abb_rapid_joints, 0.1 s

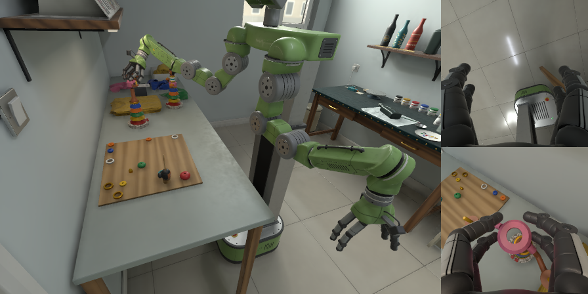R joints 45 38 59 20 98 -134 76, 612 -469 294, 54 47 -70, 62 -78 -4, 28, tips 18 -24 145, 18 20 144, -18 32 147, -18 -33 147. L joints 96 -13 87 45 52 -138 115, 29 658 125, -2 19 -98, 93 -36 -9, 126, tips 18 74 147, 18 -74 147, -18 -74 147, -18 74 147. Torso joints 648. Base. Camera 556 833 664, -31 -77 -56, -94 35 4
T_ROB_R: MoveAbsJ [44.6,38.5,59.3,19.8,97.7,-134.1,76.2], vmax, fine, tool0;
T_ROB_R: g_MoveTo 28.5;
T_ROB_R: Set_thumb [18.4,-24.0,145.2];
T_ROB_R: Set_index [18.4,20.5,144.4];
T_ROB_R: Set_middle [-18.4,32.4,146.5];
T_ROB_R: Set_ring [-18.4,-33.3,146.7];
T_ROB_L: MoveAbsJ [96.4,-13.5,86.8,45.3,52.4,-138.0,114.7], vmax, fine, tool0;
T_ROB_L: g_MoveTo 126.1;
T_ROB_L: Set_thumb [18.4,74.0,146.6];
T_ROB_L: Set_index [18.4,-74.1,146.5];
T_ROB_L: Set_middle [-18.4,-74.1,146.5];
T_ROB_L: Set_ring [-18.4,74.1,146.5];
Set_torso [647.7];
Set_base [0.0,0.0,0.0];

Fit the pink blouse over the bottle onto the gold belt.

T_ROB_R: MoveAbsJ [46.2,42.1,53.8,19.4,96.3,-132.4,72.6], vmax, fine, tool0;
T_ROB_R: g_MoveTo 28.0;
T_ROB_R: Set_index [18.4,19.5,144.1];
T_ROB_R: Set_middle [-18.4,19.6,144.5];
T_ROB_R: Set_ring [-18.4,-20.2,144.4];
T_ROB_L: MoveAbsJ [96.4,-13.4,86.7,45.4,52.3,-137.8,114.6], vmax, fine, tool0;
